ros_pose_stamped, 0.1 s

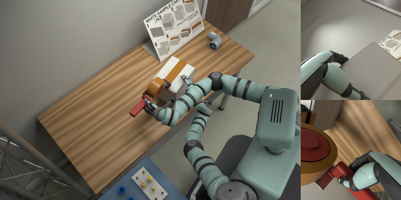R 604 27 249, 99 -16 -1, 0 4 -100, 15, tips 21 25 104, 17 54 105, 3 52 104. L 530 -249 135, 80 -38 -46, -41 20 -89, 81, tips 13 10 103, 18 -89 104, 3 -90 105. Base. Camera 173 512 1419, 31 -38 -87, -81 -58 -4
right_pose: {position: {x: 0.6043, y: 0.0268, z: 0.2491}, orientation: {x: -0.448, y: 0.552, z: -0.527, w: 0.467}}
right_gripper: {position: 0.0151}
right_thumb: {thumb_x: 0.0212, thumb_y: 0.0253, thumb_z: 0.1040}
right_index: {index_x: 0.0175, index_y: 0.0537, index_z: 0.1050}
right_middle: {middle_x: 0.0030, middle_y: 0.0525, middle_z: 0.1044}
left_pose: {position: {x: 0.5300, y: -0.2492, z: 0.1348}, orientation: {x: -0.455, y: 0.723, z: -0.440, w: 0.278}}
left_gripper: {position: 0.0806}
left_thumb: {thumb_x: 0.0127, thumb_y: 0.0101, thumb_z: 0.1032}
left_index: {index_x: 0.0178, index_y: -0.0889, index_z: 0.1039}
left_middle: {middle_x: 0.0032, middle_y: -0.0899, middle_z: 0.1053}
base: {forward: 0.0000, left: 0.0000, turn_left: 0.000}

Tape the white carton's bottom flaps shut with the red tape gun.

right_pose: {position: {x: 0.6048, y: 0.0317, z: 0.2367}, orientation: {x: -0.479, y: 0.515, z: -0.562, w: 0.435}}
right_gripper: {position: 0.0000}
right_thumb: {thumb_x: 0.0212, thumb_y: 0.0503, thumb_z: 0.0940}
right_index: {index_x: 0.0169, index_y: 0.0396, index_z: 0.1002}
right_middle: {middle_x: 0.0037, middle_y: 0.0416, middle_z: 0.0990}
left_pose: {position: {x: 0.5318, y: -0.2486, z: 0.1286}, orientation: {x: -0.459, y: 0.726, z: -0.433, w: 0.273}}
left_gripper: {position: 0.0716}
left_thumb: {thumb_x: 0.0131, thumb_y: 0.0102, thumb_z: 0.1037}
left_index: {index_x: 0.0171, index_y: -0.0742, index_z: 0.1069}
left_middle: {middle_x: 0.0028, middle_y: -0.0776, middle_z: 0.1070}
base: {forward: -0.0001, left: 0.0001, turn_left: 0.000}
